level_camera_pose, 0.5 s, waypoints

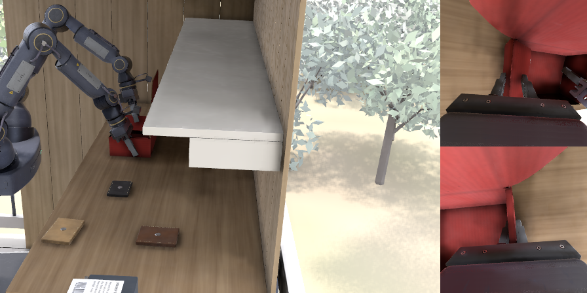R -274 816 1903, 46 89 -1, -1 0 -100, 9. L -297 765 2120, 29 92 -25, 0 -26 -97, 33. Base. Camera 836, 2 38 93, 100 -5 0
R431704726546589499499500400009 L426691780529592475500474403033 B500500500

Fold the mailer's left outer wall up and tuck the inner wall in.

R432706726549587499499499400007 L428697780544590495499495400024
